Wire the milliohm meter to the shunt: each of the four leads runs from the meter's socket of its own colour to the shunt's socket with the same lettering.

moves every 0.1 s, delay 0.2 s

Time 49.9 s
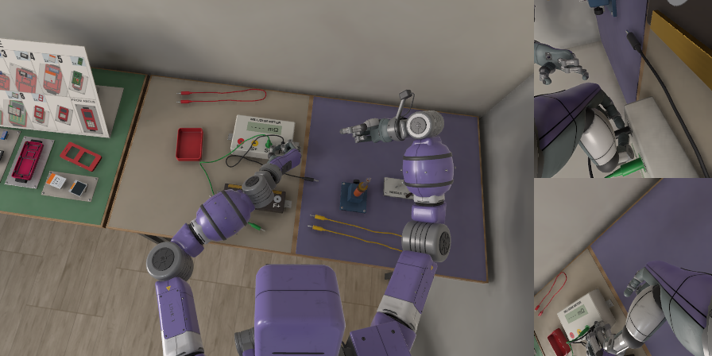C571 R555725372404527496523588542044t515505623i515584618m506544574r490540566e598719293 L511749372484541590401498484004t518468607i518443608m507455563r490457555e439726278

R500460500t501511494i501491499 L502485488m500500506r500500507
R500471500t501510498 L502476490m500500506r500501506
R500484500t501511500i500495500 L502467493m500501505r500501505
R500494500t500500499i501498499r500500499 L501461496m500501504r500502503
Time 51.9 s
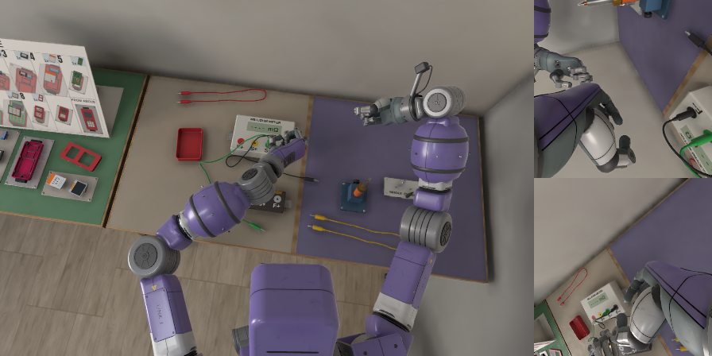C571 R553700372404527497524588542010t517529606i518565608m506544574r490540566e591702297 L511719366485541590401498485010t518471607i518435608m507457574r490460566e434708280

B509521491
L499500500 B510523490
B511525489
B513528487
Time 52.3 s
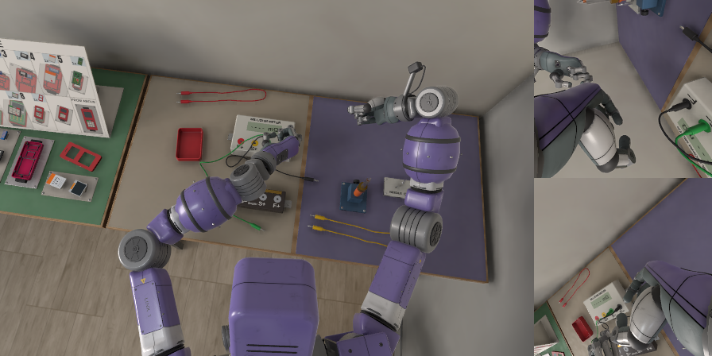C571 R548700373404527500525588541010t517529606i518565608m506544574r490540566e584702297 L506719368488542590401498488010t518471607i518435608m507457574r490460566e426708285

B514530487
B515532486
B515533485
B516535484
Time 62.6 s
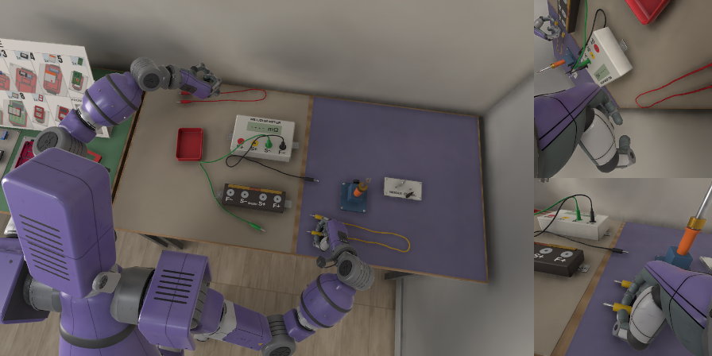C571 R536764304456589512527500596000t518534606i519556608m507544569r490540561e506759233 L459727419549535580436451560010t518471607i518435608m507457574r490460566e368705346

R500477500t500502499i501496498m500500497e512484494
R500480500t500501499i501497498e510486495
R500485500m500501499r500501499
R500492500r500501500
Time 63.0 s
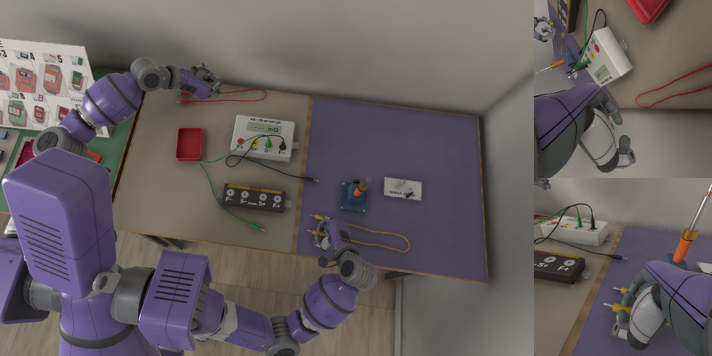C571 R536756304456589512527500596001t518534606i519556608m507544565r490541558e510754231 L459727419549535580436451560010t518471607i518435608m507457574r490460566e368705346

Rm500500501
hold
hold
R497497503501498498500t500503498i500495497r500500501
R494494508502496495500t500506497i501493496m500501499r499500500
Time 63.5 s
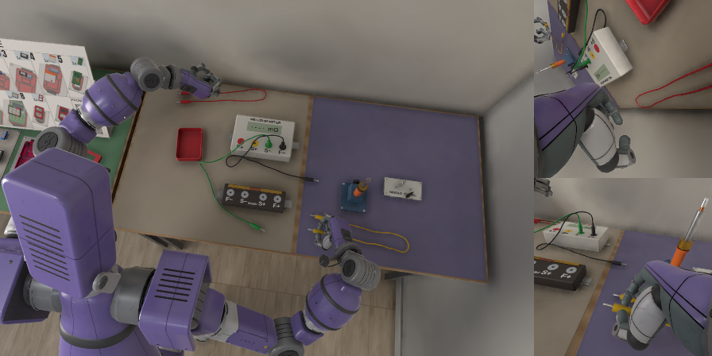C571 R536753304456589512527500596001t518534606i519556608m507544566r490542558e511753232 L459727419549535580436451560010t518471607i518435608m507457574r490460566e368705346

R491490514504494491500m500501498r500500499
R488488518505493489500t501507497i502491496r500501498
R485486520506492487500m500500498
R484486521507490486500
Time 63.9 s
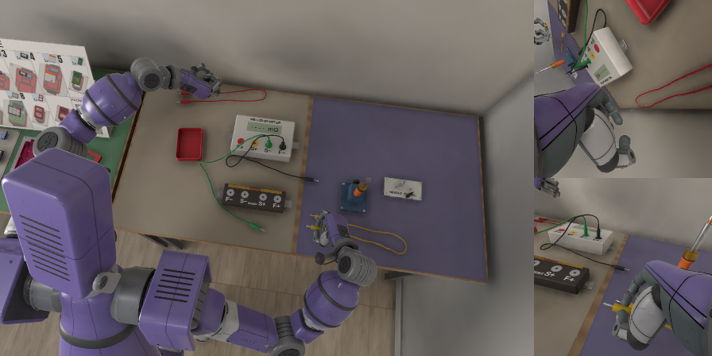C571 R534751307462592513522495598001t518534606i519556608m507545565r490542558e511753233 L459726419549535580436451560010t518471607i518435608m507457574r490460566e368705346

R484486522507490486500
R484487523507490485500
R484488522507491485500
R484488522507490486500
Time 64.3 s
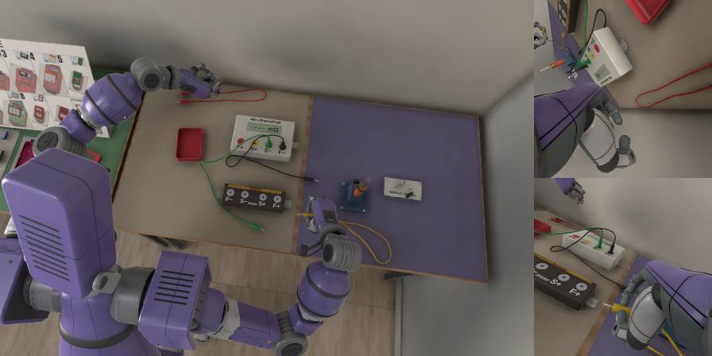C571 R527744318481596519504482598001t519534607i520555609m507545563r490543556e514751236 L459726419549535580436451560010t518471607i518435608m507457574r490460566e368705346

R483489522507490486500
R484490522507491486500t500509496i500491494
R484490522507490485500t500508496
R484490521507490485500i501492495
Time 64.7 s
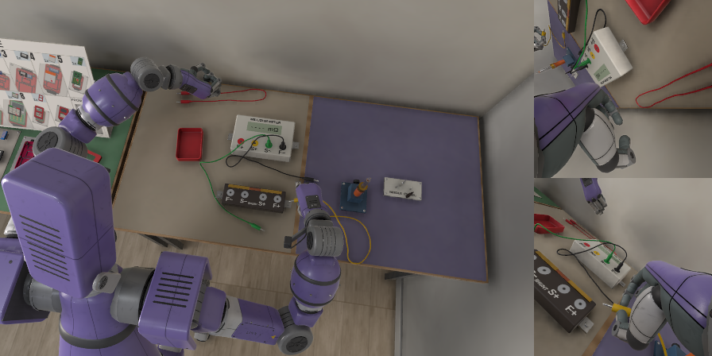C571 R521740328499596527485473595001t519534607i520555609m507545563r490543556e516749240 L459726419549535580436451560010t518471607i518435608m507457574r490460566e368705346

R484490521507490485500i502492495
R484490522507490486500t501509496i502491494
R485490522507490486500t501508496i502492494
R485491522507490486500t501509496i502491494
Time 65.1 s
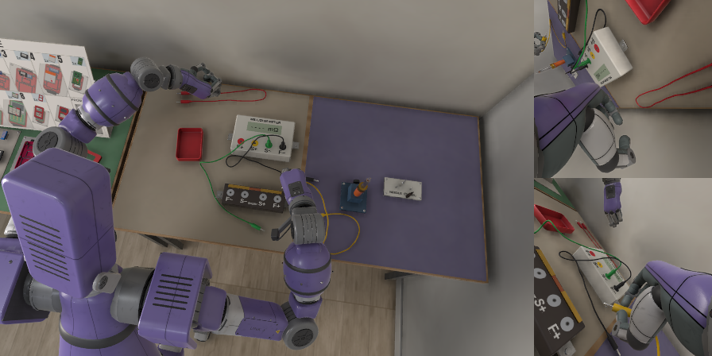C571 R516736336514592536467470590001t519534607i519555608m507545563r490543556e519746242 L459726419549535580436451560010t518471607i518435608m507457574r490460566e368705346

R485491521507490486500t501511495i502490493
R485491521507490486500t501512494i502488492
R485491521508491485500t501514492i501486490
R484491522508490485500t501516491i500485489
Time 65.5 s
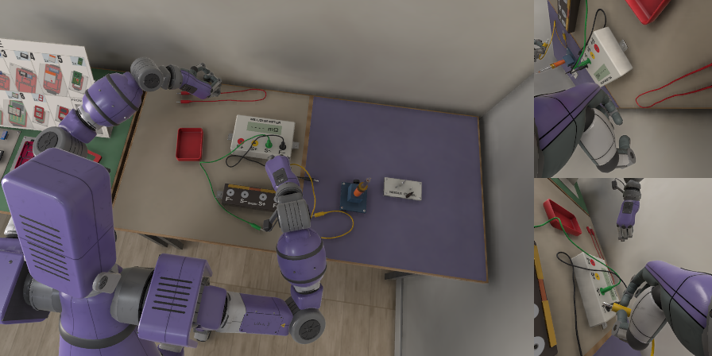C571 R509731346526584548448471580001t519534607i521555608m507545563r490543556e522741246 L459726419549535580436451560010t518471607i518435608m507457574r490460566e368705346

R485491521507490486500t502517490i503484488
R485491522507490486500
R485491522507490485500e508475512
R485492522507490485500
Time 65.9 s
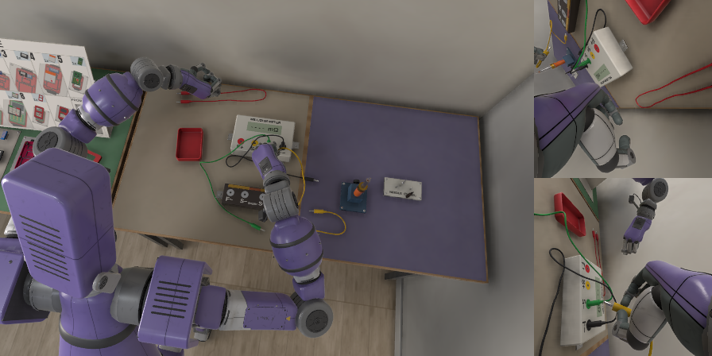C571 R503727356536571561432476569001t519534607i519555608m507545563r490543556e526733250 L459726419549535580436451560010t518471607i518435608m507457574r490460566e368705346

R486498521507490486500
R487507521507490486500
R487521521507491487500
R487531520506491488500t501515492i503486490r500500499
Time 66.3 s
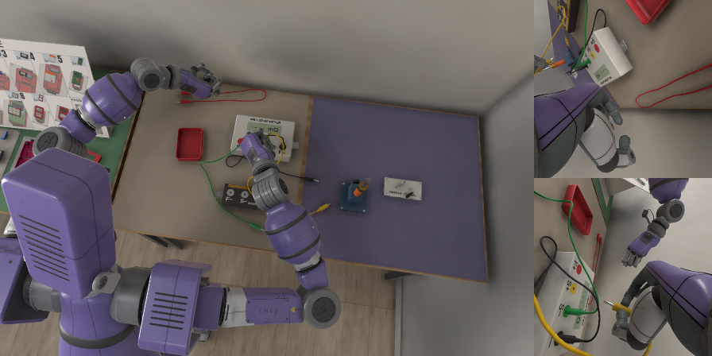C571 R497724365540556573418487556000t519534607i519555608m507545563r490543556e529722256 L459726419549535580436451560010t518471607i518435608m507457574r490460566e368705346

R490534515505493490500t501510495i502489493m500501499
R493531510503495493500t501507497i502492495
R496522505
R499514501501499499500
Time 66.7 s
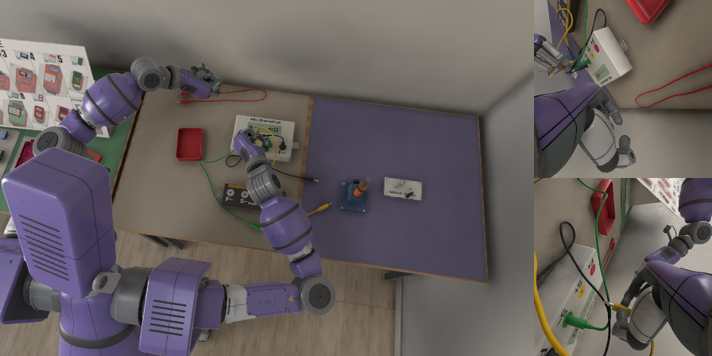C571 R492736374539541583410498544001t519534607i520555608m507545562r490543555e526733261 L459727419549535580436451560010t518471607i518435608m507457574r490460566e368705346

hold
R500502500t500509495i500491495
hold
R500500500
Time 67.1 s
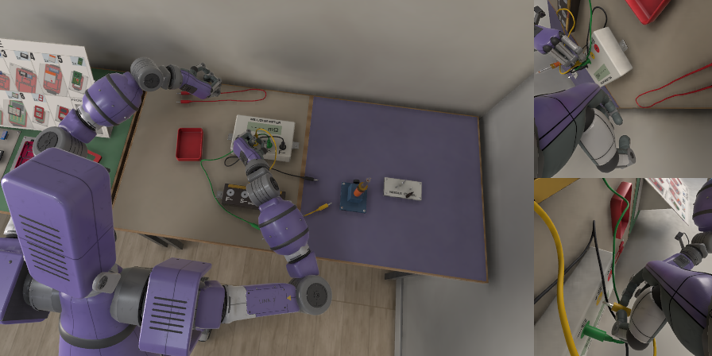C571 R491741375539539584409500542001t519534607i521555608m507546562r490543555e525735260 L459726419549535580436451560010t518471607i518435608m507457574r490460566e368705346

hold
hold
R498501500503500498500
R497502501506500497500
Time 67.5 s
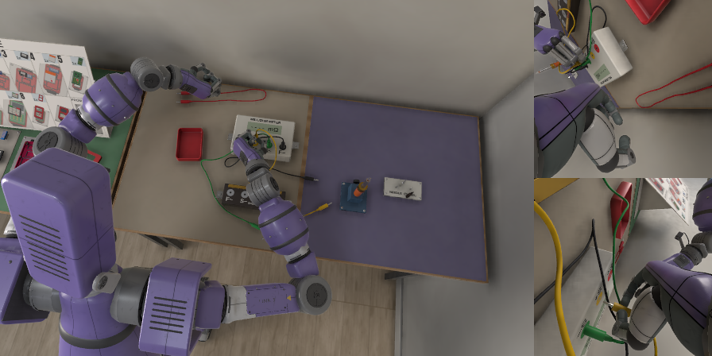C571 R491741375539539584409500542001t519534607i520555608m507546562r490543555e525735260 L459726419549535580436451560010t518471607i518435608m507457574r490460566e368705346

R498502501505500498500
R499502500
R500503500
R500504500
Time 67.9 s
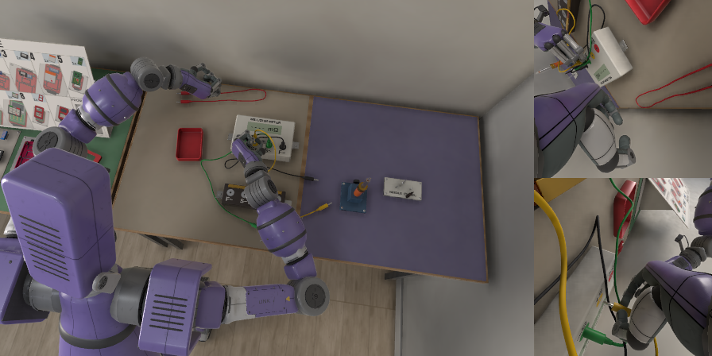C571 R490742375540533586409500542001t519534607i520555608m507546562r490543555e524738259 L459727419549535580436451560010t518471607i518435608m507457574r490460566e368705346

R500504500
R500504500
R499504499
R499505499
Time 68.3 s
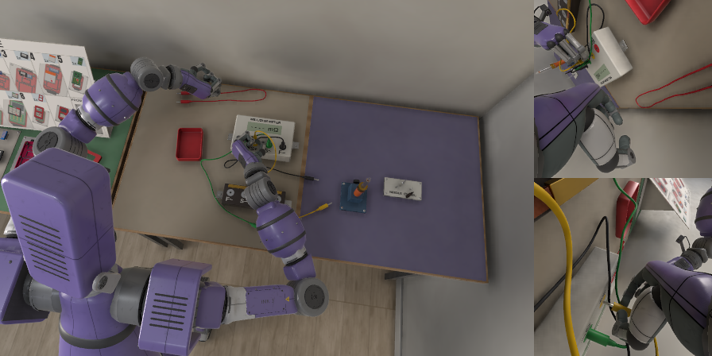C571 R490743375540533586409500542001t519534607i520555608m507546562r490543555e524738259 L459727419549535580436451560010t518471607i518435608m507457574r490460566e368705346

R500505499t500511495i501489494m500500501
Rt501512494i502488493
Rt501514493i502486491
Rt502516491i502484489
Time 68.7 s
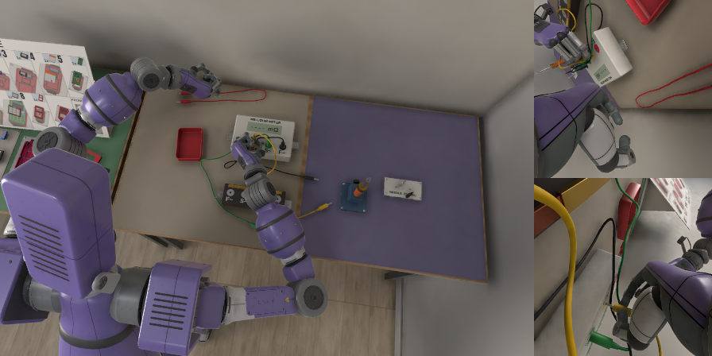C571 R490744375540533586409499542001t518534607i521555609m507546562r490543555e524739258 L458727419549535580436451560010t518471607i518435608m507457574r490460566e368705346

Rt502512494i503488493m500500499
Rt501509495i502490494
hold
R500502500t501510495
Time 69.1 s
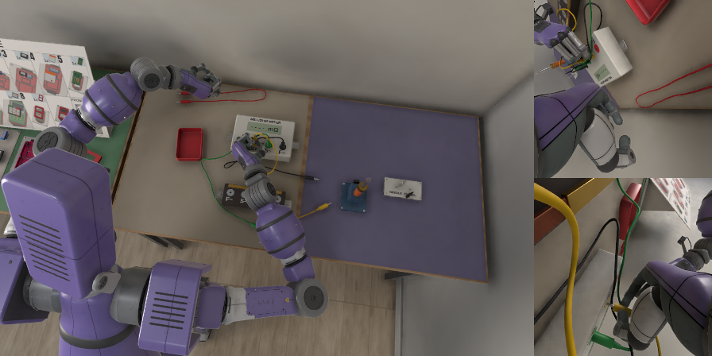C571 R490745375540533586409500542001t517534607i518555609m507546563r490543555e524739258 L459726419549535580436451560010t518471607i518435608m507457574r490460566e368705346

R500504500m500500501
R500507500t501511494i502488493
R500508500t502513493i503487491
R501508500t502515492i503485490
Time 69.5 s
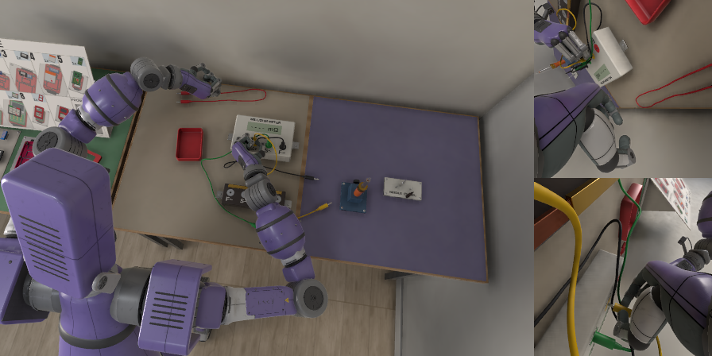C571 R490745375540533586409499542001t517534607i519555609m507545562r490543555e524739258 L459726418549535580436451560010t518471607i518435608m507457574r490460566e368705346

R501509499t503517491i502483488
R501507499t504519489i504482487
R501506500t504520488i505480486
Ri505480485
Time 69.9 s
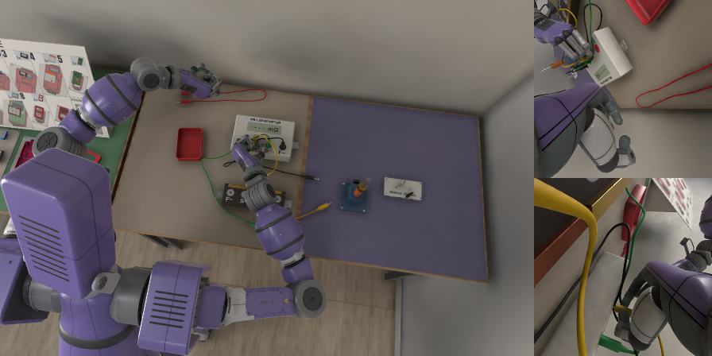C571 R490747375540532586409499542000t516535607i518555609m507546563r490543555e523741257 L458726418549535580436451560010t518471607i518435608m507457574r490460566e368705346

hold
hold
hold
hold
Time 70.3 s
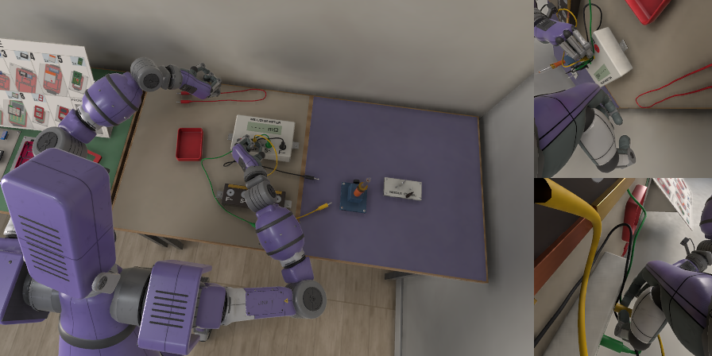C571 R490748375540532586409499542000t516535607i518555609m507546563r490543555e523741257 L458726418549535580436451560010t518471607i518435608m507457574r490460566e368705346

hold
R500503500
R501502500t504517490i504483488m500499501r500499502
Rt502507495i501494494m500499505r500499505
Rt502498501i500505498m500498510r500497509
Rt501495502i499508499r500498508
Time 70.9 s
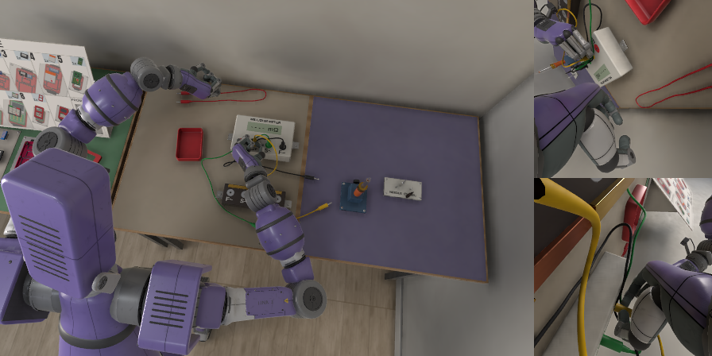C571 R490748375540533586409499542000t516535606i518555609m507545563r490543556e523741258 L459726418549535580436451560010t518471607i518435608m507457574r490460566e368705346

R500501500t501494502i499508499
R500494500t500496500i499507500m500500502r500500503
R501488500m499500502
R502485501t500500499
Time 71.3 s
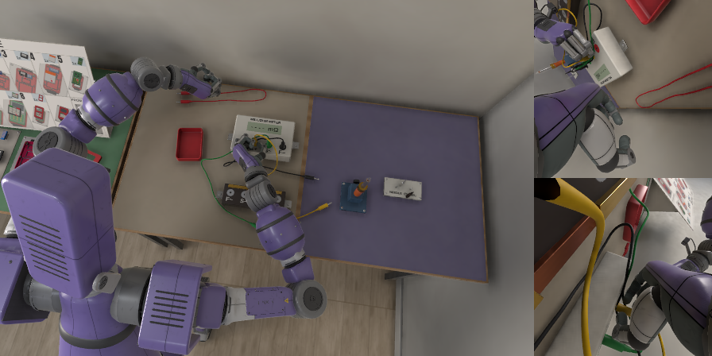C571 R490747375540533586409500542009t517530608i518564607m507543573r490540565e523740258 L459727419549535580436451560010t518471607i518435608m507457574r490460566e368705346

R502486501i500499500
R501492501i500498500
hold
Ri500498500
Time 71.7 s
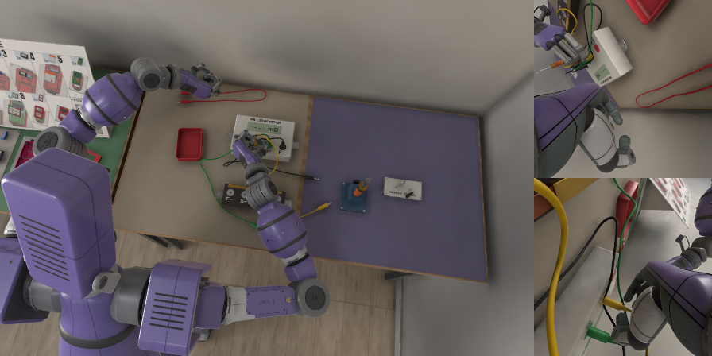C571 R491742375540533586409500542010t517530607i517566607m506543574r490540566e525737258 L459726419549535580436451560010t518471607i518435608m507457574r490460566e368705346

R500500500
Rt500502500i500498500
Rt500504500i501495500
Rt500504500
Rt500503500i501495500
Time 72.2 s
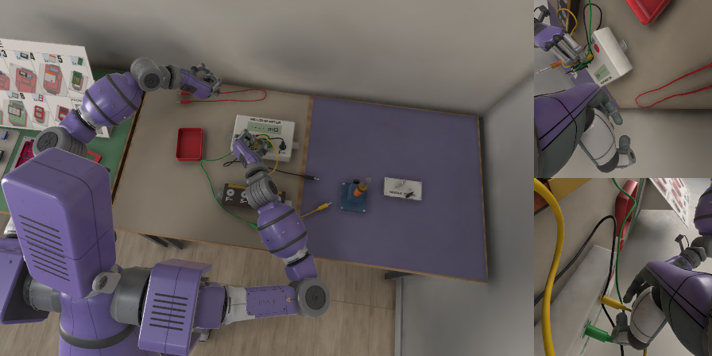C571 R491742375540533586409500542009t517530607i518564608m506543574r490540566e525737259 L459726419549535580436451560010t518471607i518435608m507457574r490460566e368705346

Rt500502500i500495500
Rt500502500i500495500
Rt500502500i500495500
Rt500503499i501494499
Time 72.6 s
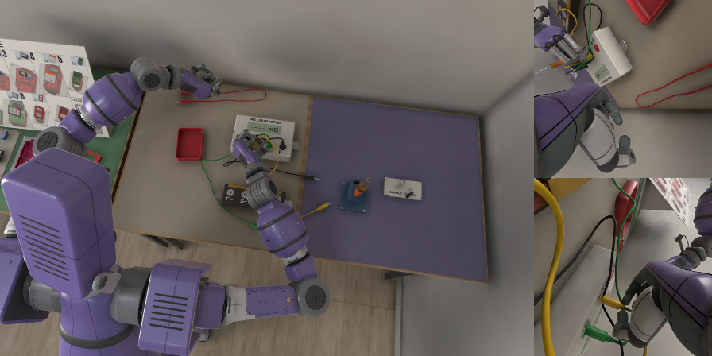C571 R491742375540533586409500542002t517534607i519559608m506543574r490540566e525737259 L459726419549535580436451560010t518471607i518435608m507457574r490460566e368705346

Rt500503500i501494499
Rt500503500i501494499
Rt500500499i501496497
Rt501506496i502490494m500500498r500500498
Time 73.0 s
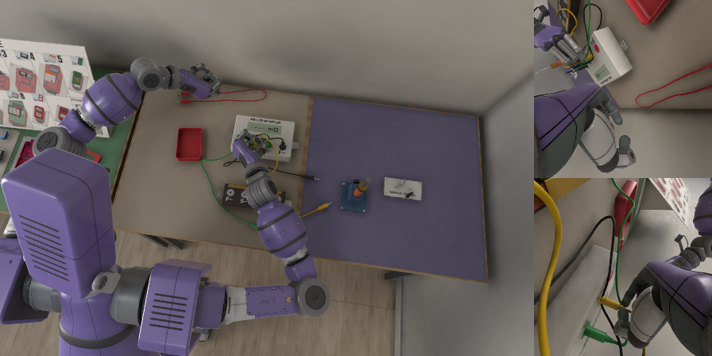C571 R491742375540533586409499542000t517537607i518556609m506543574r490540566e525737259 L458726419549535580436451560010t518471607i518435608m507457574r490460566e368705346

Rt502511493i503486491m501500497r500500497
Rt501512493i503485490
Ri503486491m500500497r500500497
R501504500m500500497r500500497
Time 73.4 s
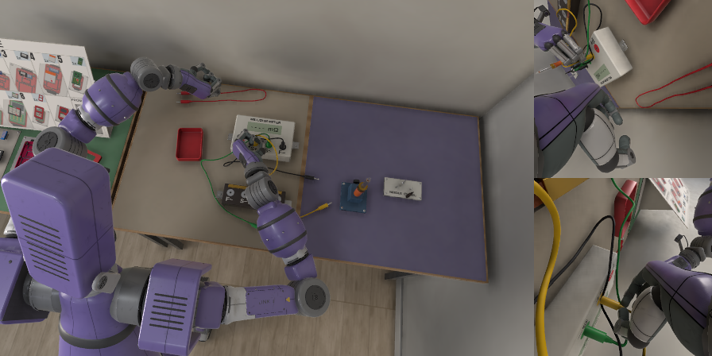C571 R491742375540533586409499542000t518538606i519555609m506543573r490540565e525737259 L458727419549535580436451560010t518471607i518435608m507457574r490460566e368705346

R501507499m500500497
R501510499m500500497r500500497
R501513499m500500497
R501516499i503486491m500500497r500501497
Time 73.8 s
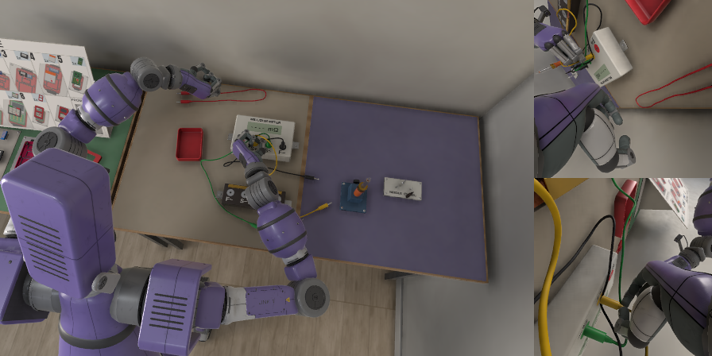C571 R491742375540532586409499542000t518539605i519554609m507543569r490540561e525737259 L458726418549535580436451560010t518471607i518435608m507457574r490460566e368705346

R501517499m500500497r500501497
R502517500
R502517500m500501498r500501498
hold
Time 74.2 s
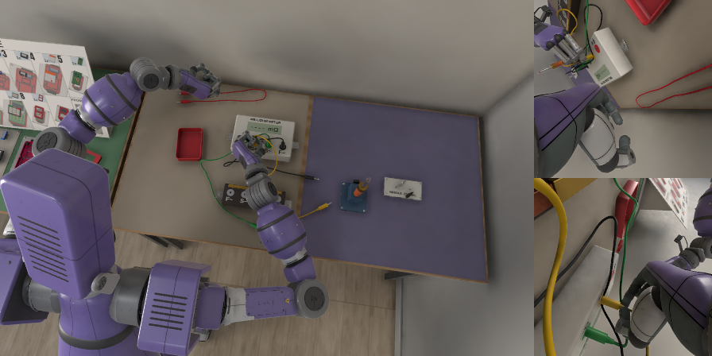C571 R490742375539531587409499542000t517539605i519554609m507543565r490541558e524738258 L458726418549535580436451560010t518471607i518435608m507457574r490460566e368705346

Rm500501499r500502499
Rm500501499
hold
R502515499i503486491
R502509500t502506497i502491494m500500502r500499502
R501503500t501498500i500501497m500499506r500497506
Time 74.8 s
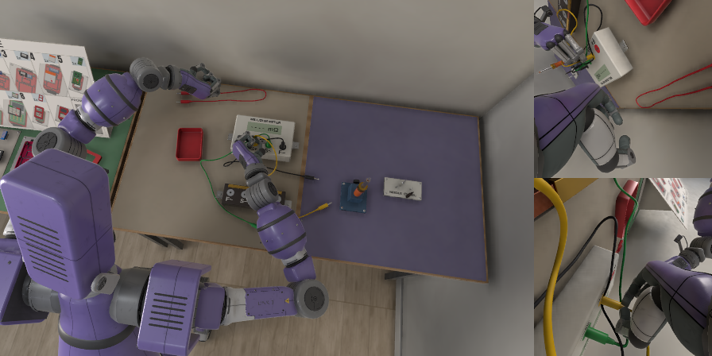C571 R490742375539531587409498542000t516539605i519555609m507545563r490543556e524738258 L458726418549535580436451560010t518471607i518435608m507457574r490460566e368705346

R501502500t501492501i499508499m500497509r500498506
Rt500491501i499509499m500499505r500497507
Rt500492502i499508500m500498504r500499506
Rt500497501i499505500m500500502
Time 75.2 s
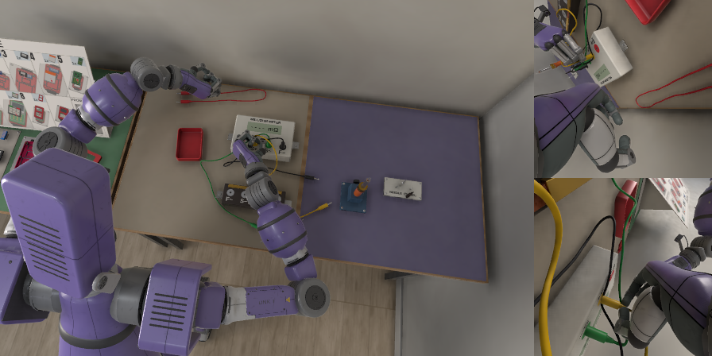C571 R491742375540533586409499542001t518535606i518560608m507543570r490541561e525737259 L459727419549535580436451560010t518471607i518435608m507457574r490460566e368705346

R500499500i500501500m500501504
Ri500499500
R500498500i500498500
Re498505501
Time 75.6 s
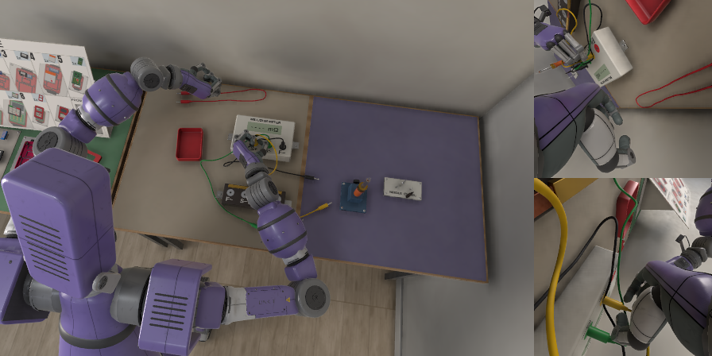C571 R491743375540533586409500542009t517530607i517566608m507542573r490540566e525737259 L459726419549535580436451560010t518471607i518435608m507457574r490460566e368705346

R500499500
hold
hold
hold
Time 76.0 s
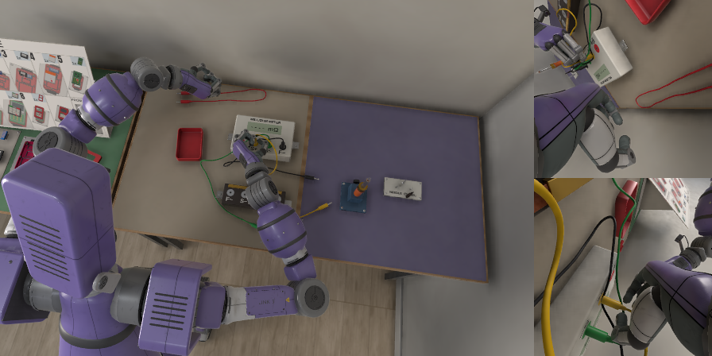C571 R491742375540533586409500542009t518530607i518564608m507544574r490540566e524738259 L459727419549535580436451560010t518471607i518435608m507457574r490460566e368705346

Rt500504499i501495500
hold
Rt500504500i501495500
Ri500495500
Rt500502500i500495500
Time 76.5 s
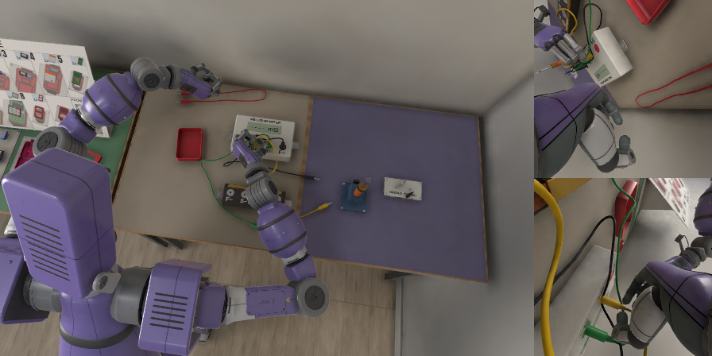C571 R491742375540533586409500542005t518533606i518560608m507544574r490540566e524738259 L459726419549535580436451560010t518471607i518435608m507457574r490460566e368705346

Rt500502500i500495500
Rt500503500i501494500
Rt500503500i501494499
Rt500503500i500499499
